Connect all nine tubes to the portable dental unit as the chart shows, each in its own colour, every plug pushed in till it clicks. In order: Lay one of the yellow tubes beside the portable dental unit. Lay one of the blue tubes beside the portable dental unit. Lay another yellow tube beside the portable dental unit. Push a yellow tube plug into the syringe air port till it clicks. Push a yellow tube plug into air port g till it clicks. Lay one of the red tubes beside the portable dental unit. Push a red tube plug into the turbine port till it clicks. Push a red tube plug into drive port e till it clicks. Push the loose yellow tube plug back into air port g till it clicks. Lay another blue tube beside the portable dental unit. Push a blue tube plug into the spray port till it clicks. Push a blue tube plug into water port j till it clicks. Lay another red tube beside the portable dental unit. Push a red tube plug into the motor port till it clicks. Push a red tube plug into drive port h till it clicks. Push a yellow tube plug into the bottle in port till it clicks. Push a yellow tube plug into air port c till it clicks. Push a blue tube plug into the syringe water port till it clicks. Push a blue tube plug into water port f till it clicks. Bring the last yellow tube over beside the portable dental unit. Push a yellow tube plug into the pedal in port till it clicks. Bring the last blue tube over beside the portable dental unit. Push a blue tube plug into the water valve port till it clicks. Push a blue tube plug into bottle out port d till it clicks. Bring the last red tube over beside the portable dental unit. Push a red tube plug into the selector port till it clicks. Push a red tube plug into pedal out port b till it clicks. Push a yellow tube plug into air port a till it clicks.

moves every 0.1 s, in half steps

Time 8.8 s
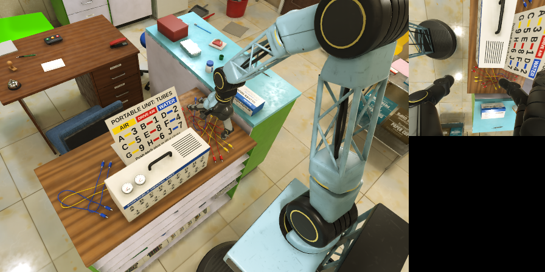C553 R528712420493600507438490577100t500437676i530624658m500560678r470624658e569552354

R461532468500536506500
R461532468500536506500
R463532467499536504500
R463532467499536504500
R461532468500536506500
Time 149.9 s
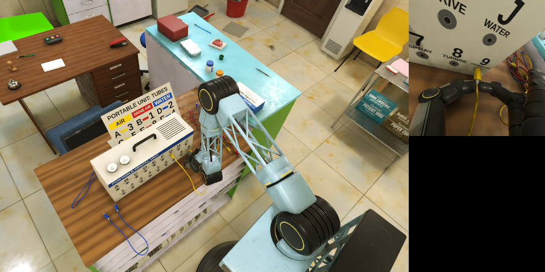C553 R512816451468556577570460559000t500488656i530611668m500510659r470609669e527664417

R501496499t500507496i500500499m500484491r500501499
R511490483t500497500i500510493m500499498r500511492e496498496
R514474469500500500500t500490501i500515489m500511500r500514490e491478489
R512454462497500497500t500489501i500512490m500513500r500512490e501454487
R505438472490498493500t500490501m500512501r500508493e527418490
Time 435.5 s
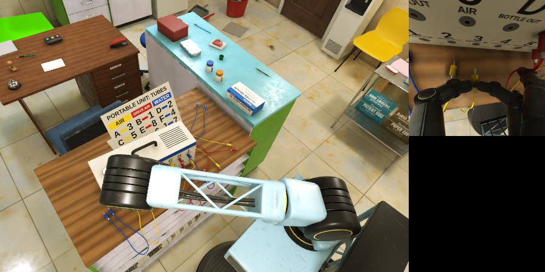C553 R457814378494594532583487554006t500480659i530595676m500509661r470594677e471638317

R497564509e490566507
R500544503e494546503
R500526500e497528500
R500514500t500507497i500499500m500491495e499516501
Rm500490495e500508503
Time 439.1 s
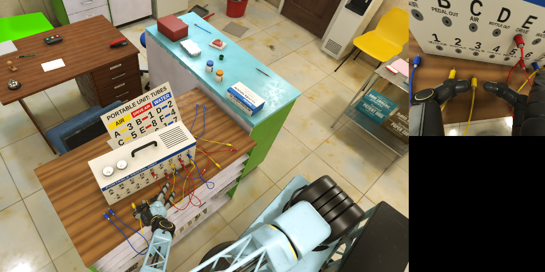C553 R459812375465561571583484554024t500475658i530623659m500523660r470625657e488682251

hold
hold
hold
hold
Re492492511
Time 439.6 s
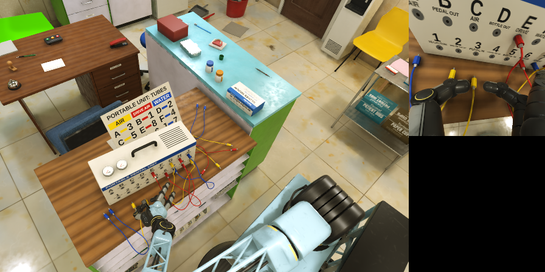C553 R460812375465561571582484554024t500475658i530623659m500523660r470625657e488683250

Re482480524
Re478476532
Re477474536
R500502500e474470542
Re475474543
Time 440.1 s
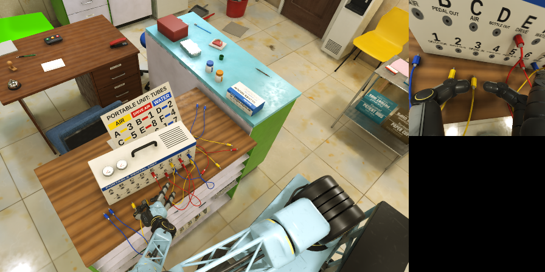C553 R459812375465561571583484554024t500475658i530623659m500523660r470625657e483676258

R499506501e481484537
R496520507500502500500
R495534511501504501500
R496538513501504501500
R495536509
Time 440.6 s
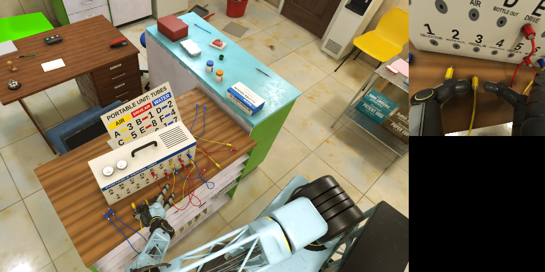C553 R458819377467560573584484552024t500475658i530623659m500523660r470625657e481680264

R497532506
R500524503e506528500
Re506516494
R503510500t500502501i500502498m500497500
Rt500504501m500495500
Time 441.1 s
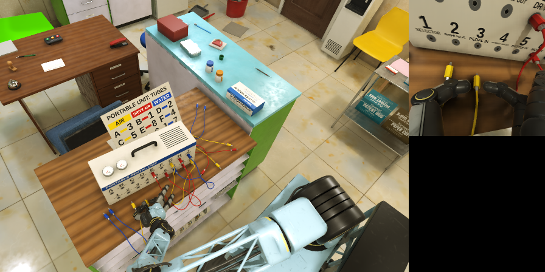C553 R458822377466560572584486552021t500476657i530623659m500521660r470625656e481684265

Rt500504501m500495500
R504508501503502497500t500504501i500502498m500495500
Rt500504500m500495500r500499501
Rt500504500m500495500
Rt500504500m500495500
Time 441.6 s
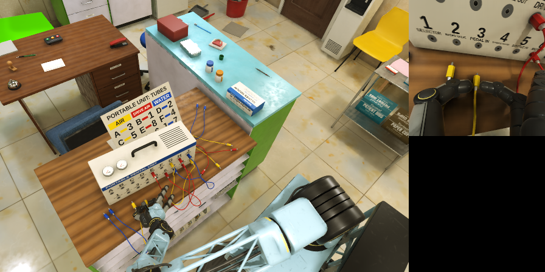C553 R457822377466560572585486551012t500479658i530622660m500514661r470626656e481684265

Rt500501499m500497498
Rt500507496i500500499m500488493r500495505
Rt500513493i500497503m500480487r500493506
Rt500516492i500494505m500477485r500493506
Ri500493505r500493506
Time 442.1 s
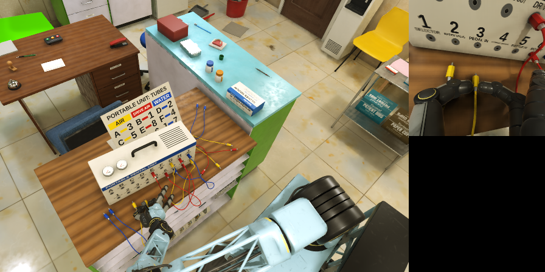C553 R458822377467560573585485551007t500481656i530617664m500512659r470623658e482685264

Ri500492505r500492506
Ri500494504
Ri500492505m500477486r500492506
Ri500492505r500492506
Ri500492505m500477485
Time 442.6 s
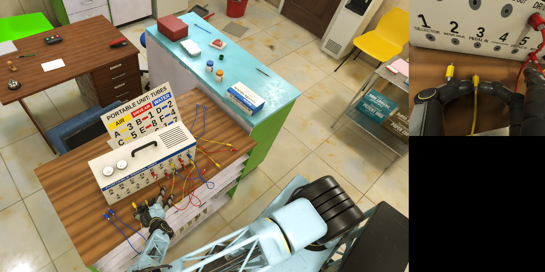C553 R458822377467560573585484551007t500481657i530604672m500512660r470621660e482685264

hold
Rt500515493i500496502r500492506
hold
hold
Ri500498501m500476485
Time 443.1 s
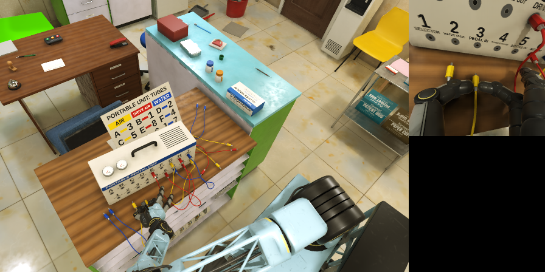C553 R458822377467560573585484551007t500482657i530599675m500512660r470620661e482685264

R501494501
R501472501
R499440501r500492506
R500412500t500512494i500498501m500480488r500492505e489414497
R500398500t500508496i500497501m500485492r500492505e493402493
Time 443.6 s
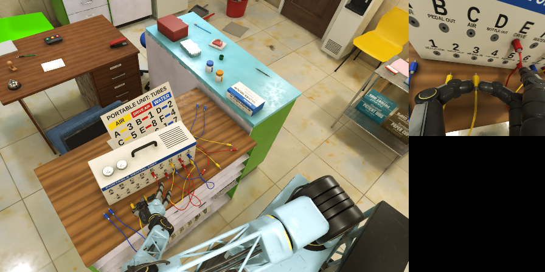C553 R458808377467560573584484551007t500482657i530597676m500512660r470609669e480673264

R501394501i500498501r500492505e496398493
R504394504t500510495m500483490r500492505e501400496
R510396510501500501500t500512494i500499500m500480488r500492504e504404499
R532418525501500504500t500513493i500500499m500478486r500493504e496428524
R562456546503500506500t500514492m500476484r500495502e484472548
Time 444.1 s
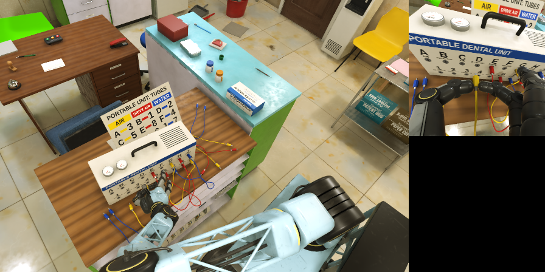C553 R463782381465559573584486552007t500482657i530595676m500512660r470598675e479646266

R580486564504500507500t500515492i500499500m500475484r500496502e474508564
R588500568503498508500i500499500e472534573
R577522558503498508500t500512494i500498501m500480488r500498501
R559556546503500506500t500508496i500496502m500485491r500496501
R533584529503500503500t500507497i500498501m500487493r500497501e491606536
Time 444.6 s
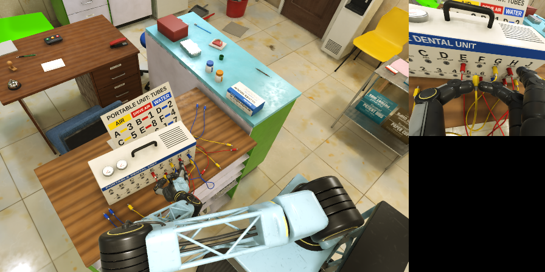C553 R482789396462555574585489552007t500482657i530592677m500513661r470592677e473658283

R513600512i500500501r500499500e502612516
R492602503i500502499m500486492r500502499e507598504
R469594498t500510495m500483490e510578498
R458570504t500511494i500501499m500481488r500502499
R461540515t500513493m500479487
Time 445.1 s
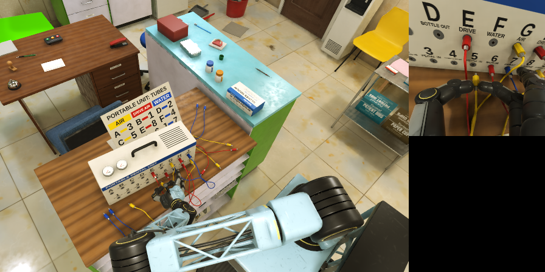C553 R476813398461554575585489552007t500482657i530594676m500513661r470594676e474681285

R472518520t500514492m500477485
R488506513t500515492m500475484
R497502506t500512494i500499501m500479487r500499501
Rt500509496i500497502m500484491r500497502
Rt500507497i500498501m500487493r500498501
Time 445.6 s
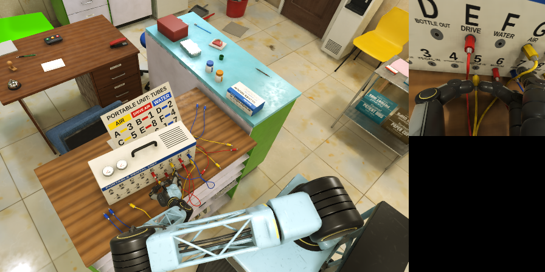C553 R473814401461554575585489552007t500482657i530593677m500513661r470592677e473682288

Ri500499500r500499500
Ri500501499r500501499
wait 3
R494502506501502501500
R490502513501504501500e501508501
R492502511i500501500r500501500e500502500
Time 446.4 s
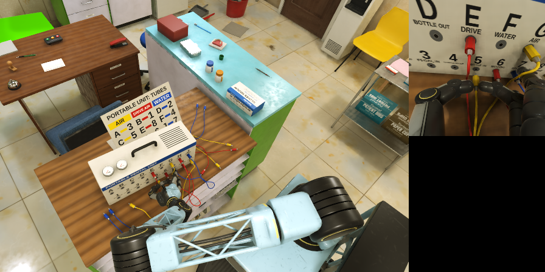C553 R472814402462553576586489551008t500482658i530594676m500513661r470593677e473683289

R497502506t500508496m500485492
Rt500510495m500483490r500501500
Rt500511494m500481488
Rt500512493m500479486
Rt500514493m500477485
Rt500515492m500475484
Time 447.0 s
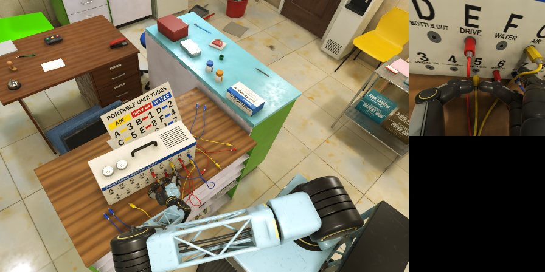C553 R472815402462553576586489550007t500482657i530595676m500513661r470594676e473683289

R500500503504498504500e501510501
R499502504509498505500e503518506
R500504503509498505500e502518510
R499502501509496505500t500512494i500498501m500479487r500499500e502516510
R500502503t500509496m500483491r500498501
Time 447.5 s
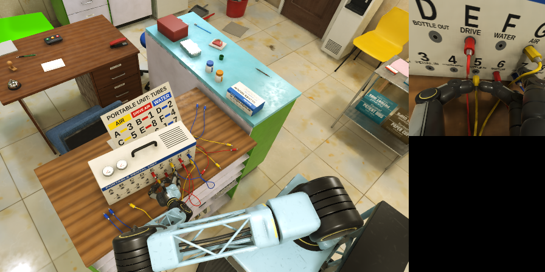C553 R471815403459547578585490551007t500482657i530595676m500513661r470594677e474687290

R500502503504498501500t500508496m500484491
Rt500507497m500487493
Rr500501500
Ri500500499r500501499
hold
hold
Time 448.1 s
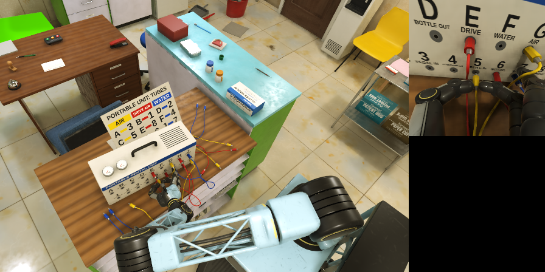C553 R471815403458545579585489551008t500482658i530593677m500513661r470593677e474688290

R497500503
R496500504
R496500504500502500500
R496500507
R496500507t500508496i500501500m500485492r500501500
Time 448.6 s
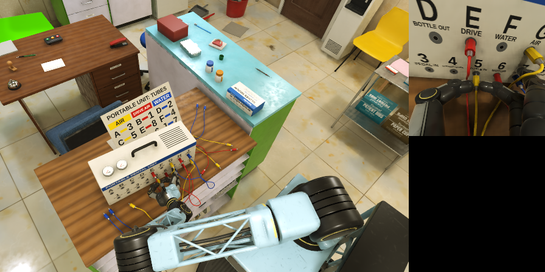C553 R471815404459545579586489551008t500482658i530593676m500513661r470594676e474688291

R495500509500502500500t500509495m500483490
R492500509t500511494m500481488
R492500509500502500500t500512494m500479487
R495500509500502500500t500513493m500477486
R496500507t500515492m500475484
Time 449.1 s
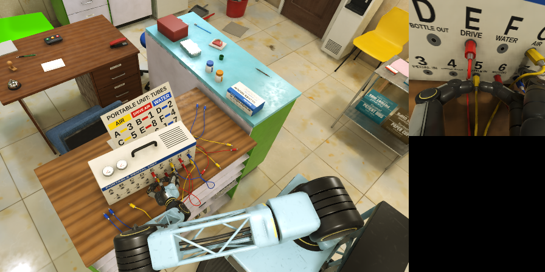C553 R470815405460545580587490549007t500482657i530595676m500513660r470595676e474688291

R496500507500500500500
hold
R497500506
R499500504
R499500501
R500500500t500511495i500505498m500481489r500508496
Rt500504498i500516491m500494495r500517491
Rt500499500i500525485m500503499r500522487
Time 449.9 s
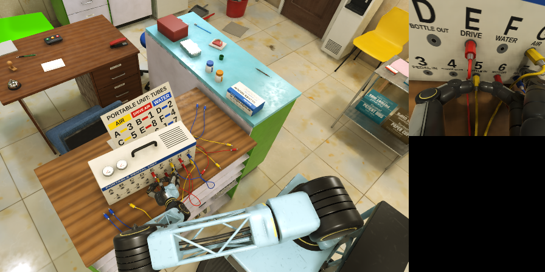C553 R470815405461544580587490548008t500482657i530601673m500514661r470602673e474687291

R500500503t500498501i500521486m500504500r500519487
Ri500518485m500503500r500514489
R501500501r500512490
R506500494494500494500i500505496r500510491
R508498489488498486500t500499501i500500501
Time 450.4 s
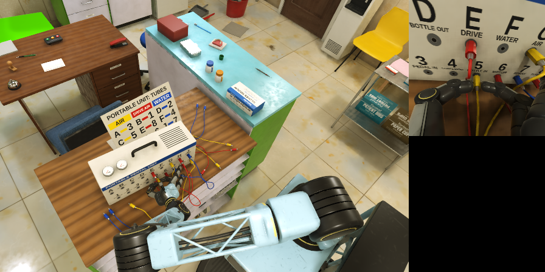C553 R470815404461546580587489549013t500481658i530627654m500518660r470626656e473686292

R511498486484498482500m500499500
R510498484483498483500r500503497e488446519
R508506489487500488500
R507512496491500492500r500502497
R504510499r500500499
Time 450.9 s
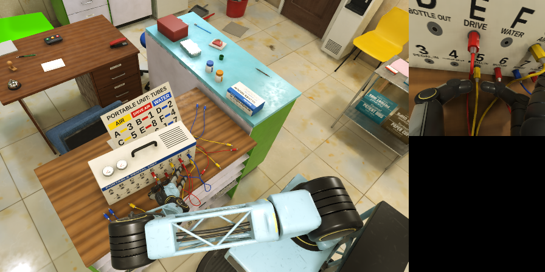C553 R472816401466560573584485552013t500480658i530625657m500517660r470628654e471677296

Rr500499501
Rr500499500
Rt500502500m500498500
Rt500502499m500498499r500500499
Rt500506496i500497502m500490495r500500499
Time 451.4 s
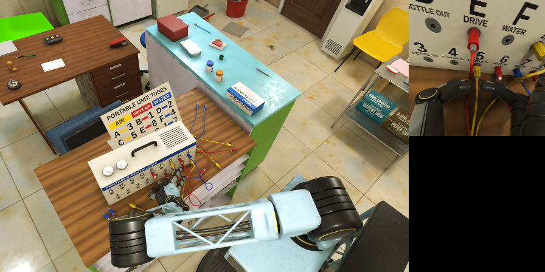C553 R472817401467561572584485552011t500481658i530625657m500516660r470620661e471677297

Rt500503500i500499500m500498500r500504496
Rt500504498i500498502m500494497r500504497
Rt500499501i500502498m500503502r500506494
Rt500500501r500505496
R497498506r500504497
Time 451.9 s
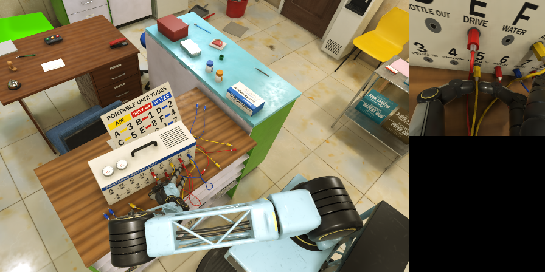C553 R472817401466561572584485552004t500484657i530622659m500512659r470623659e471676297

R493500510t500501501m500500501
R492500511t500504500m500496501
R495498511t500505500
R493496513m500499500
R490498516t500501500m500496498
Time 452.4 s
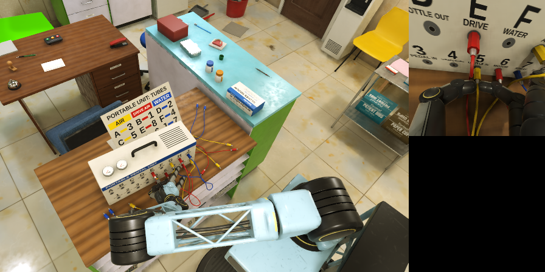C553 R471817402467561572584484552000t500488657i530619662m500512660r470624658e471676298

R488500519t500505497i500502498m500487493r500498502
R489502520t500510494i500499501m500478487r500494505
Rt500512493i500495504m500477485r500490508
R495498514i500494505r500491507
Rt500512493i500493505r500492506
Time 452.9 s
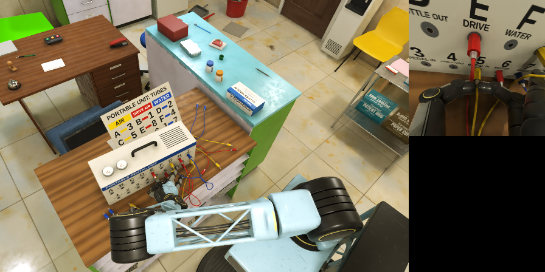C553 R471817404467560572584484552000t500488655i530615665m500508658r470615665e471677299

Ri500494504m500479487r500492505
Rr500492505
Rr500492505
Ri500502499r500492505
hold
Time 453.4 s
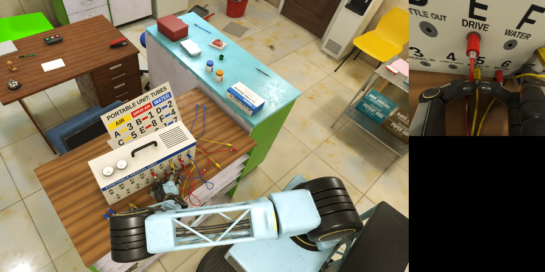C553 R471817404466561572584484552000t500489655i530605672m500508658r470604672e471677300

R493498510t500511494i500505497m500481488r500497501
R497500506t500503498i500509494m500491494r500508495e501504493
R501500499t500492502i500508494m500506500r500515490e501502490
R508496486t500487504i500513490m500514502r500516489e501496487
R516492471t500486504i500513490m500515502r500515489
